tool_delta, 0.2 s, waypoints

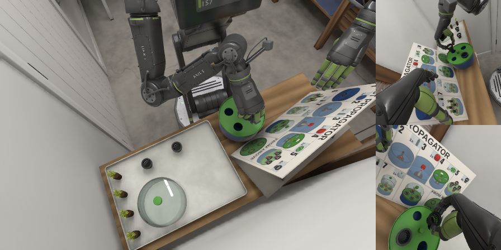R 135 646 297, 0 100 0, 47 0 -88, 32, tips 15 21 124, 24 69 125, 7 69 125, -10 41 59, -21 41 54. L 368 593 405, 1 100 -1, 61 0 80, 96, tips 15 12 123, 21 -106 124, 4 -106 125, -13 -107 122, -28 -104 102. Base. Camera 811, -9 93 37, 100 9 0

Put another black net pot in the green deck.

R532508517500501500485t501507499i499497500m500499500r500500501l501500500 L500500500 B500500500
